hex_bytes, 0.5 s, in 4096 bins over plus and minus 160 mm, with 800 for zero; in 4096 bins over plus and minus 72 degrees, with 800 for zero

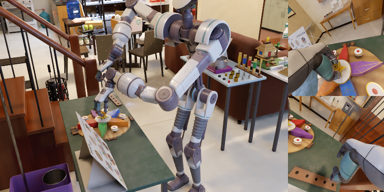R -333 854 2063, 0 100 -1, -93 0 -36, 23, tips 24 28 133, 25 89 135, 8 55 93. L -308 914 1680, 0 100 1, 56 -1 83, 33, tips 22 -31 154, 30 -85 155, 5 -85 155. Camera 1819, -1 43 90, 100 3 0

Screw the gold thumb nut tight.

7FF800800800800800CE58008008008008008008008008008018008007FF802810D078027B2800800846801800849800
